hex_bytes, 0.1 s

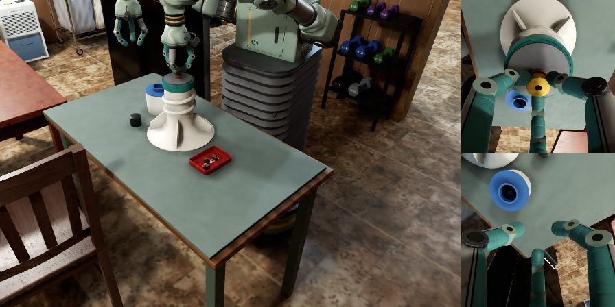R -341 507 1332, 1 100 0, -94 1 34, 40, tips 0 -28 146, 24 14 147, -25 14 147. L -159 533 1159, 0 100 0, -18 0 -98, 22, tips 0 20 145, 17 -9 145, -16 -9 144. Base. Camera 1550, 2 61 80, 100 -3 0

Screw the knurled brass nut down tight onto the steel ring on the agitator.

800800800800800800B848008008008008008008008008008058028037FE800A7EF20800800800800800800800800800800800800
